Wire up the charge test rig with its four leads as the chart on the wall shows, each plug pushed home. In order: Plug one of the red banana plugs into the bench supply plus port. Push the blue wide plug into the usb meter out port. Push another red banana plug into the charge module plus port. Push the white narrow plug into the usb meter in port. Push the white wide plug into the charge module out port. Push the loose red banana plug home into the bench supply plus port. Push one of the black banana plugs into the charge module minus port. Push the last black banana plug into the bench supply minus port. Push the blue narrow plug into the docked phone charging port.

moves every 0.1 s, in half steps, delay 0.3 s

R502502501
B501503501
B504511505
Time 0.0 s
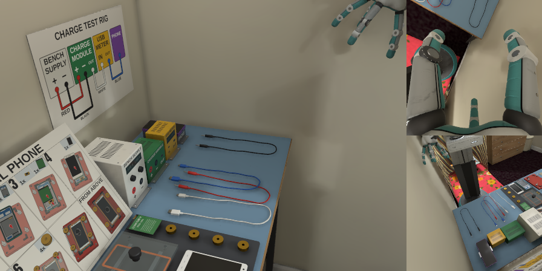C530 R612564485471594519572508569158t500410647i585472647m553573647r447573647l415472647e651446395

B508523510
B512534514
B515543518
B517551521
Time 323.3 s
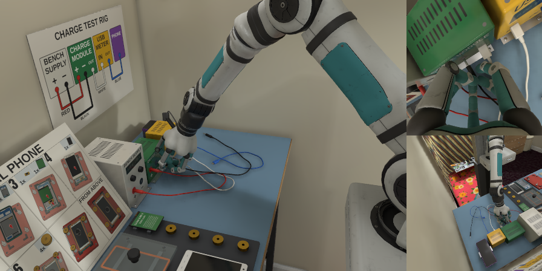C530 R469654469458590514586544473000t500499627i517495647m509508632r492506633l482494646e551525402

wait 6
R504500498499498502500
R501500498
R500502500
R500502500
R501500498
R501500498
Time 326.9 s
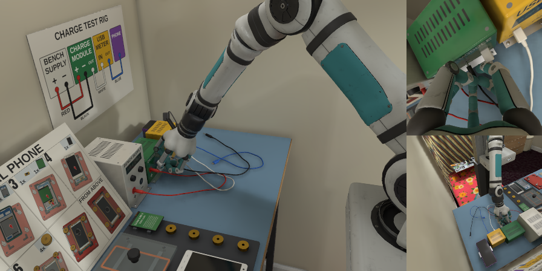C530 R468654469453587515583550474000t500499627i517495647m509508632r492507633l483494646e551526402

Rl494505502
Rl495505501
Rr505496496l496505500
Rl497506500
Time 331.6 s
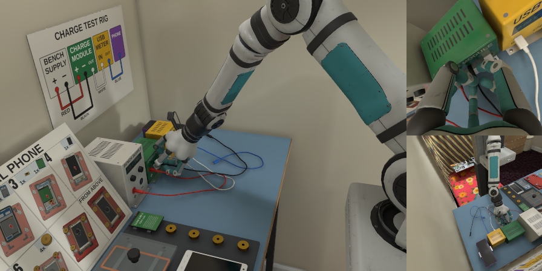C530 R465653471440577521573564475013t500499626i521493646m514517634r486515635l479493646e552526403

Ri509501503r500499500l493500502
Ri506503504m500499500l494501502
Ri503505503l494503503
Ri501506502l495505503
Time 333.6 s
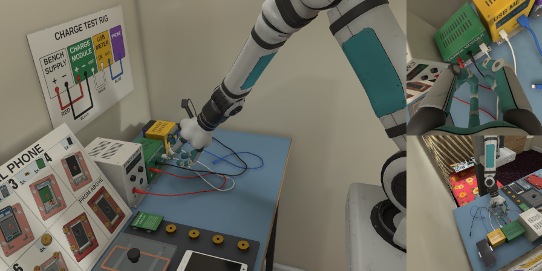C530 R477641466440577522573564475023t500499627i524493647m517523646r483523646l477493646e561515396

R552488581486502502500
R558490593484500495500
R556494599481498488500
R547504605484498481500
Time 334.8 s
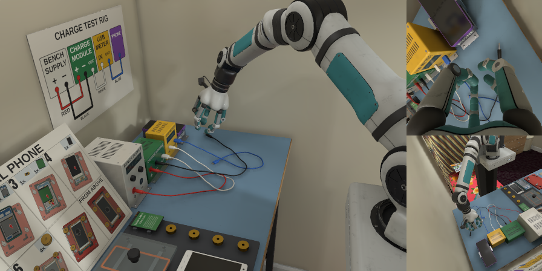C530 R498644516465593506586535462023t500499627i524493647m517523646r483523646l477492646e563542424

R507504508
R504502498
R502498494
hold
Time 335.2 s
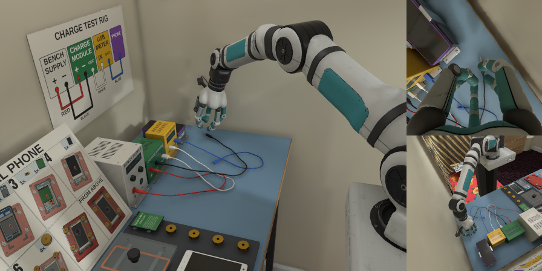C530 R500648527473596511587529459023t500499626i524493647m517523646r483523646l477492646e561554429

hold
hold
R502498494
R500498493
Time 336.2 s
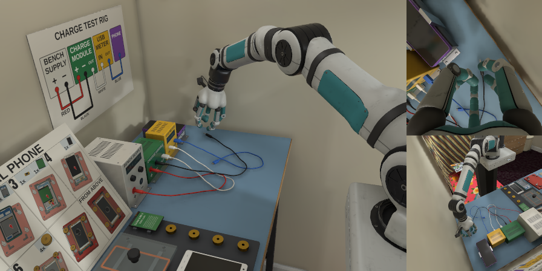C530 R499648528473596512587529460023t500499626i524493647m517523646r483523646l477492646e560555429

R503538492498506496500
R506528489
R507522488
R509520484
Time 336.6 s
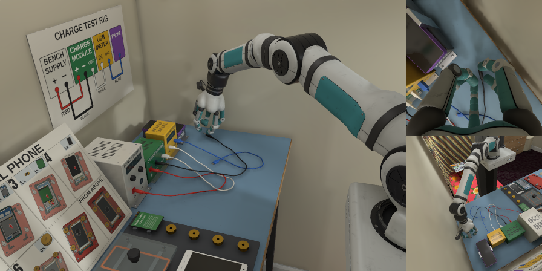C530 R499654529476596511586526456023t500499627i524493647m517523646r483523646l477492646e559561430

R509518484
hold
hold
hold
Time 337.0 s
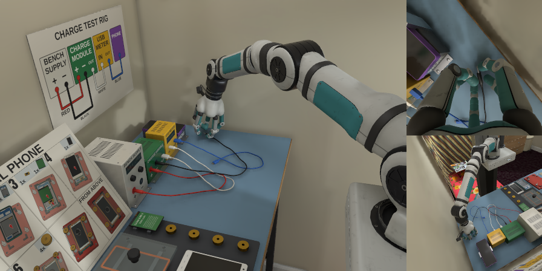C530 R498658530477597512585526455023t500499626i524493647m517523646r483523646l477492646e558564431

hold
R509508482
R510510480
hold
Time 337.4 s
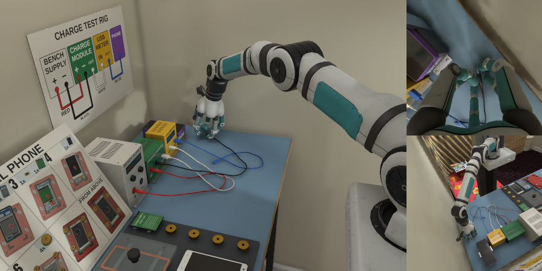C530 R498658530477596512585526455023t500499626i524493647m517523646r483523646l477492646e558565431

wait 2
Rm494492500r505493501
hold
Rm494493500r506492500
hold
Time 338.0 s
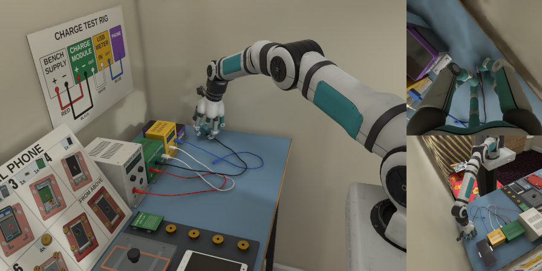C530 R498659530477597512585526455023t500499626i524493647m517523646r483523646l477492646e558564431

hold
hold
Rm498499499r501499499
Rr502499499
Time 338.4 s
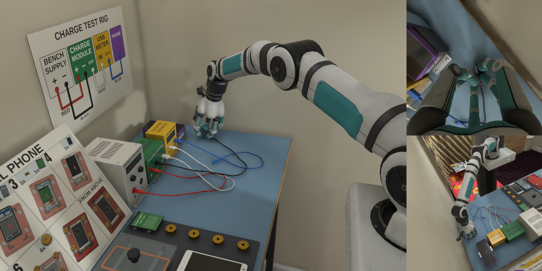C530 R498659530477597512585526455011t500499627i524493647m512515647r488516647l477492646e558564431

Rm498498499
hold
Rm498499499r502500501
Rr501501501
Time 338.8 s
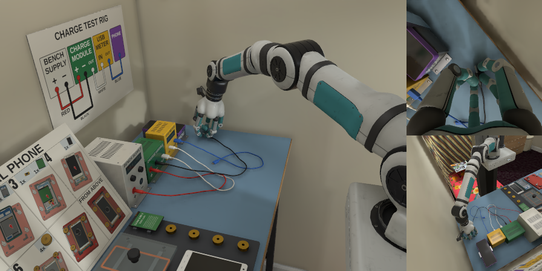C530 R498659530477597512585526455009t500499626i524493647m511515647r489514646l477492646e558564431

Rm499501499r501502501
Rm500501500
R508510483m500502501r500503500
R507508480497496500500
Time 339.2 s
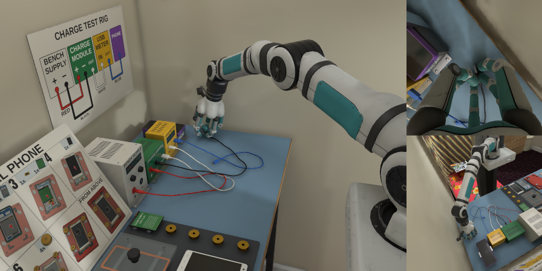C530 R498659530477597512585526455008t500499626i524493647m510514646r490514647l477492646e558564431

R505504476499492502500
R503502472500486500500m500500501r499500500
R503502465500482500500r499498500
R503504460500480500500m499501500
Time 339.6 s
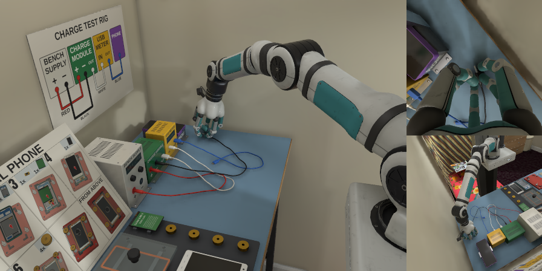C530 R498659529477597511586526456009t500499626i524493647m511514646r490515647l477492646e558564431

R501502461500478500500r500499500
R499498467500480500500m497503500r501500500
R500500470500484500500m497503500r502501500
R501498476499488502500r503502500
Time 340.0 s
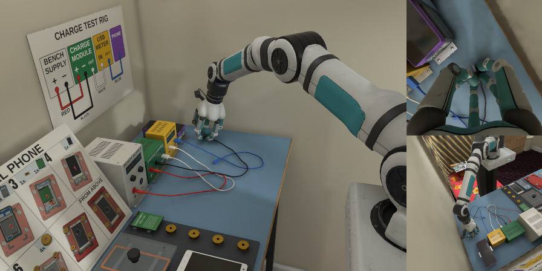C530 R498659523475597509590526466009t500499627i524493647m512514647r488514647l477492646e559558429

R502500481499490502500m498502499r504502499
hold
R503500492m498500499r504501499
Rm497499499r503500499
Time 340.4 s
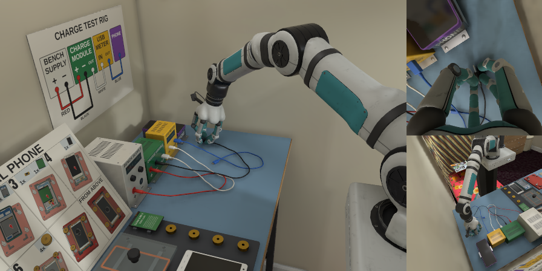C530 R497659518475597506594526478010t500499626i524493647m511516647r489515647l477492646e558554428

Rm497498500r503499499
hold
hold
R502498497
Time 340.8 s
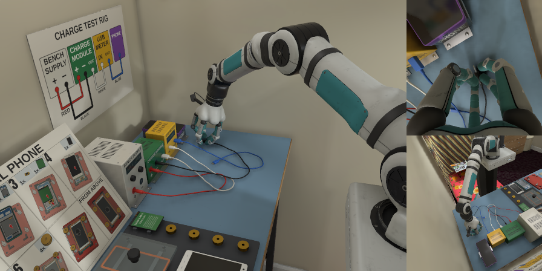C530 R497659517474597505594526480010t500499626i524493647m511516646r490516646l477492646e558554428

hold
R502498497
hold
hold
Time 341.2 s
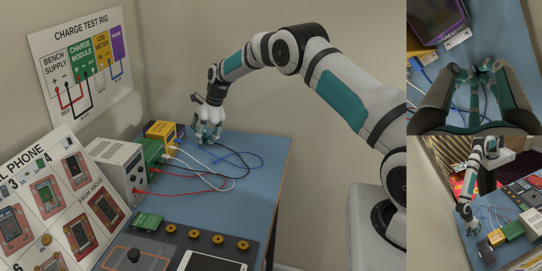C530 R497659517474597505594526480009t500499627i524493647m511515647r490515646l477492646e559554428

hold
R504490495m500500499r499500500
R504480495m500500501r500499500
R505476494502500501500t500499500m500501499r500501499
R508478493500502503500t500498500m500501498r500502498
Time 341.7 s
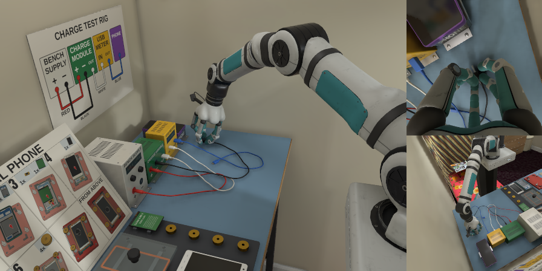C530 R497659518474597505594526480009t500499626i524493647m511515647r490515646l477492646e558554428

R509480494502504504500t500494503i532489506m498498492r501499493l468489506
R512484494501506506500t500490505i557481502m499499491r501498491l443481502
R513488492501508506500t500487505i569477492m501501492r499500491l431478492
R512494494502508507500t500487503i551484487m503504493r497503493l449484487
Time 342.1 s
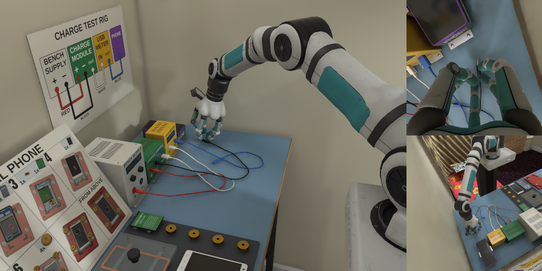C530 R498654517473596506594527479010t500498626i524492647m511515645r490516645l476492647e559551427

R512498494502506507500t500487501i537488481m504506495r495506496l470490486
R512498494501504506500t500492501l483494490
R509498494500504503500i512496490m502503499l486495490
R508500493500504503500i507497494r499501500l489497492
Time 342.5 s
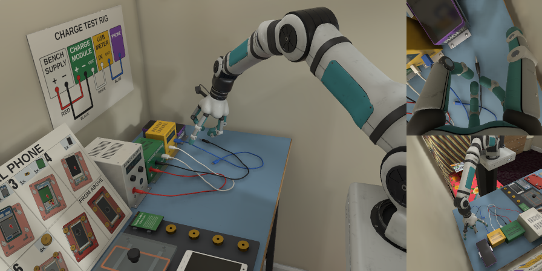C530 R500652517470595509591532474020t500483632i594469643m511515635r489515634l406470643e561546425

Ri505498496l493498494
R505500496500502503500
R504500495
Ri501500499
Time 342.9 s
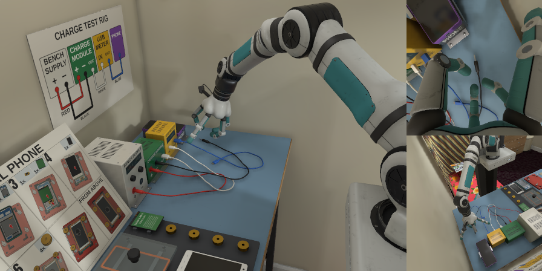C530 R501652517468594510590534472030t500477633i611464631m513519633r486519633l390464632e563544425

hold
hold
R500518497500510500500
R495536496500522500500
R494540495500526500500
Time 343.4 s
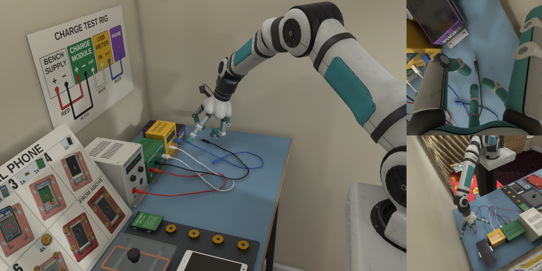C530 R501652516467594510589535471030t500477633i611464631m514519633r486519633l387463629e563543424

R494532495502524501500
R499526494502514501500
R502518494500504500500
R502508497
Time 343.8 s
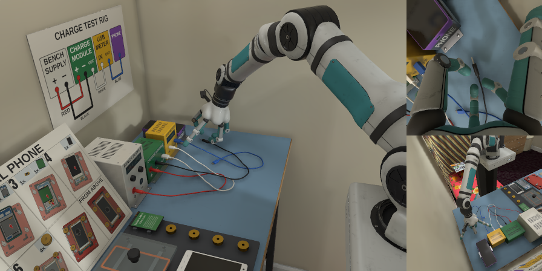C530 R500658517469594514585534459030t500477633i611464631m514519633r486519633l387463629e561545425

R502502497
hold
hold
hold
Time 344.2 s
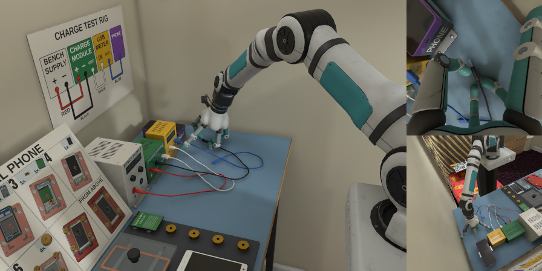C530 R499662517470594517582534454030t500477633i611464631m514519633r486519633l387463629e560547425

hold
R504502495
R504504495
R504506495
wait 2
R502506497t500504500m498498500r502498500
Rt500505500m497497500r503497500
R502508497t500505500
Rt500505500m497497500r503496500
Rt500505500m497497500r503497500
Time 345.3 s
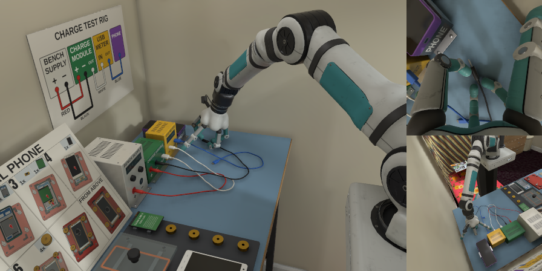C530 R499662517470594516582534454027t500479633i611464631m513517632r486518632l387463629e560547425

R501506496t500505500m497497500r503497500
Rt500505500m497497500r503497500
Rt500504500m500501500r503496500
Rt500504501m500501500r503496500
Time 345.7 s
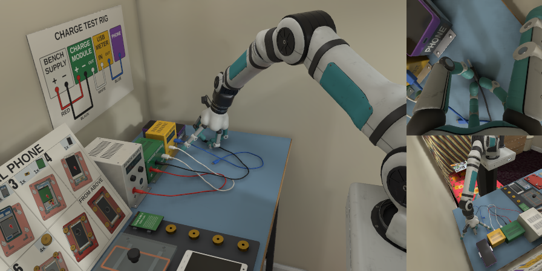C530 R500663517470594516582534454017t500486632i611464631m510514632r489513632l387463629e560548425

Rt500504501r501500500
Rt500503501
Rt500503502r500501499
Rt500499501i501500499m499498499r502498498
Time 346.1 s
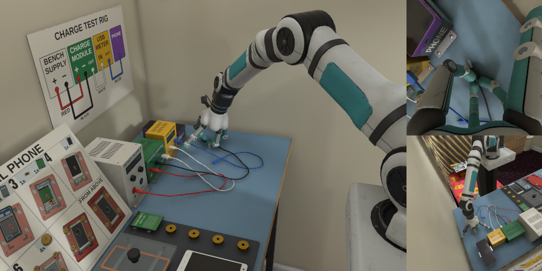C530 R499662517470594517582534454010t500491631i611464631m510513633r492511633l387463629e560548425

Rt500501499i499500501m497495497r504495496l502501502
Rt500503496i496501503m495493494r506492494l505502505
Rt500505496i494502505m494493494r507492493l507502506
Ri493502505l507502506
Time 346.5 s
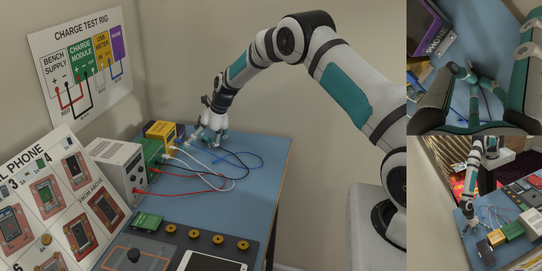C530 R499662517470594517582535454008t500495630i611464631m510514633r491511633l387463629e560548425

R502506497i494502505r506495495l506502505
Ri494502504l506502505
R501508496i494502504
Ri495502503l504501503
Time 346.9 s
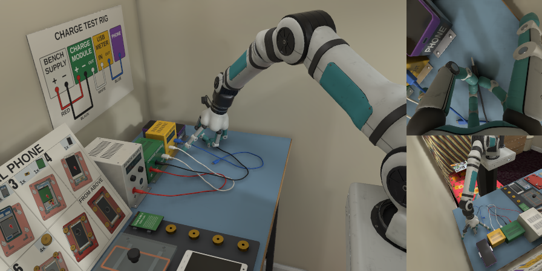C530 R499663517470594517582534454003t500497628i604466636m510511632r492507631l394466635e560548425

Ri494502504
Ri494502503
hold
hold
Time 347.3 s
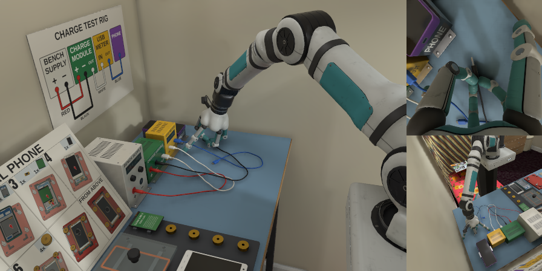C530 R500663517470594517582534454003t500497628i598468641m510511632r492507631l399467639e560548425

Ri496501502
hold
hold
hold
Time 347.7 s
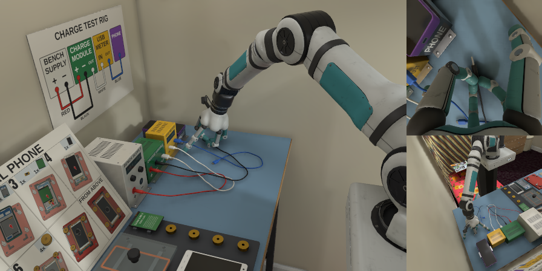C530 R499663517470594517582534454003t500497628i592470643m510511632r492507631l399467639e560548425

hold
R502504497
R502502497
R502500497
R502496497
R504492495
R504488495t500504498
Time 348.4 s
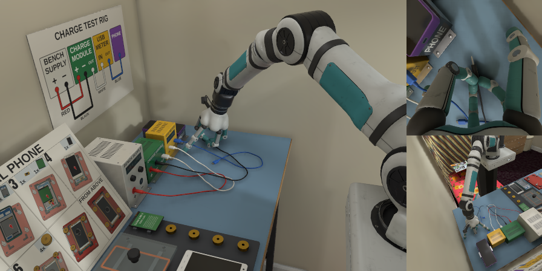C530 R499663517470594517582534454003t500497628i589471645m510511632r492507631l399467639e560548425

R502486497m495495495
R502486497t500502500m496497497r505498498
R502490497t500502499
R502496497500502500500
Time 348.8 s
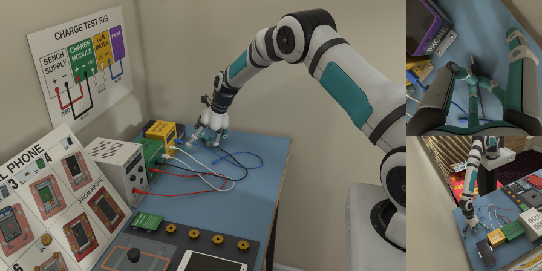C530 R499661517470594516582534454002t500497628i589471645m509510632r492506631l400467640e560547425

Rm496496496r506497497
Rt500503498
R504498495
R504486495
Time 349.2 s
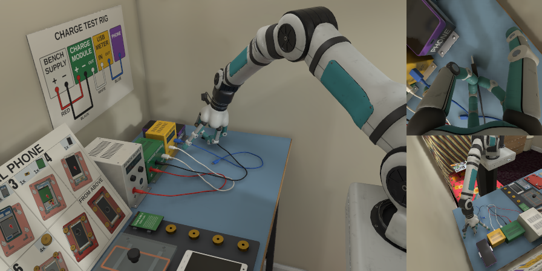C530 R499660517470594517582534454002t500497629i589471645m509510632r492506631l400467640e560546425

R502472497r506496496
R502464497m495496496
R504464495
R504466495t500504497m495495495
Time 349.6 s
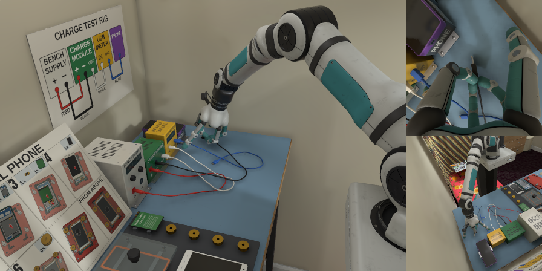C530 R499658517470594517582534453002t500497630i589471645m509510632r492506632l400467640e561545424

R502468497
R502480497r507496495
R504494495
Rt500505497m495494495r507495495
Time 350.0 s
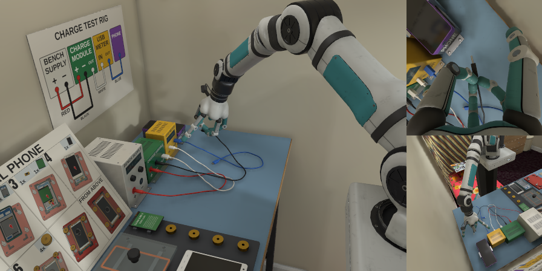C530 R499651517470594517582534453002t500497630i589471645m509510632r492506632l400467640e562541422

Rt500505496
Ri499500500l497499498
Ri495502502
Ri491503504l505502504
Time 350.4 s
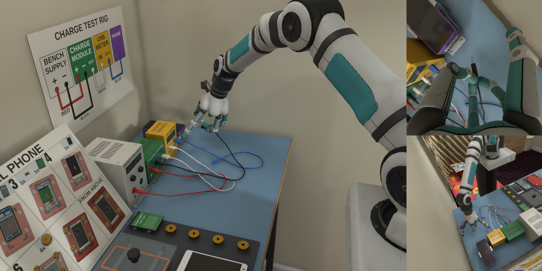C530 R499648517470594517582534453002t500497630i589471645m509510632r492506632l400467640e562540422

Ri491503503m495495494l508503505
Ri491503503l508503505
Ri491503503l509503505
Ri491503502l509503505
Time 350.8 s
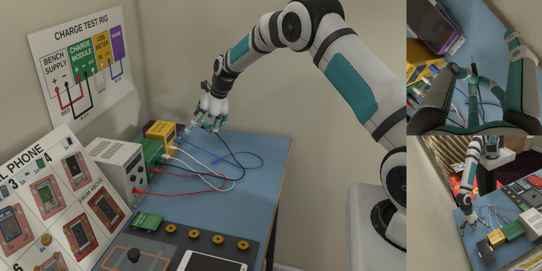C530 R499648517470594517582534453001t500497630i585472647m509510633r492506632l399467639e562540422

Ri491503502l509503504
Ri491503502l509503504
Ri491503502l509503504
Ri491503501l509503503
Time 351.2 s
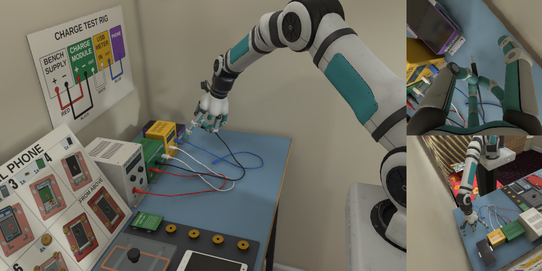C530 R499648517470594517582534453001t500497630i574476651m509510633r492506632l410471646e562540422

Ri491503501l509503503
Ri491503501l509503503
Ri491503500l509503502
Ri502500499l497499498
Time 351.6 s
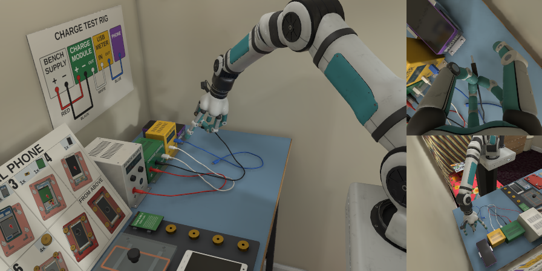C530 R499648517470594517582534453001t500497630i564479653m508510633r492506632l421474651e562540422

Ri491503500l506502501
Ri491503500l509503502
Ri491503500l509503502
Ri491503499l510503501
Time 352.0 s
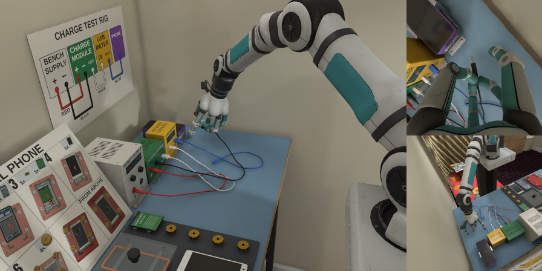C530 R499648517470594517582534453001t500497630i555482653m508510633r492506632l430477653e562540422

Ri491503499l510503501
Ri491503499l510503501
Ri491503498l510503500
Ri491503498l509503500
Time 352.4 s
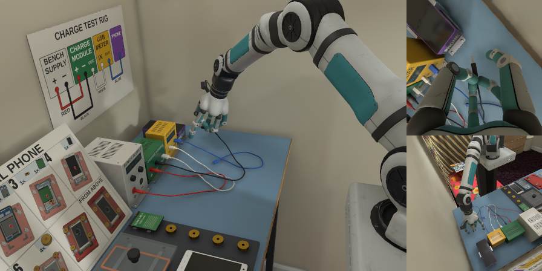C530 R499648517470594517582534453001t500498630i546485653m508510633r492506632l438480654e562540422

Ri491503498l509503500
Ri492502498l509503499
Ri493502498l509503499
Ri493502499l509503499
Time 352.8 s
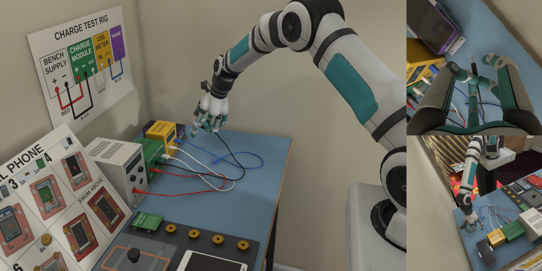C530 R499648517470594517582534453000t500498629i535489651m508510633r492506632l450484655e562540422

Ri497501499l505502499
Ri494502499l509503498
Ri494502498l509503498
Ri494502499l509503498
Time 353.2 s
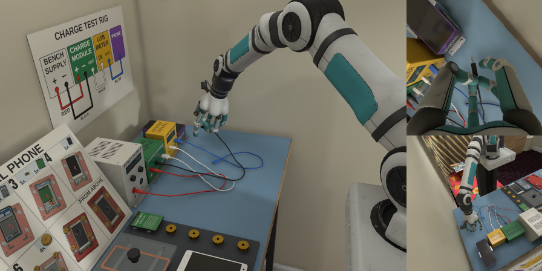C530 R499648517470594517582534453000t500499628i527491649m508510632r492506632l460487654e562540422

Ri495502499l509503497
Rl509503497
Rl509503497
Ri497501499l507502497
